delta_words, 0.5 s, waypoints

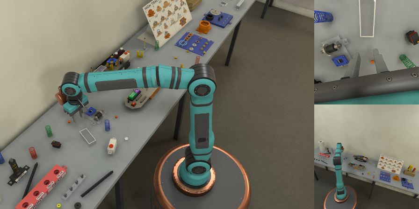R -307 1173 995, 0 100 1, -61 1 -79, 31. Camera 2125, 4 73 68, 100 -6 0

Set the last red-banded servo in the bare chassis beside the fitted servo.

R left 93 down 20 near 103 ccw 23
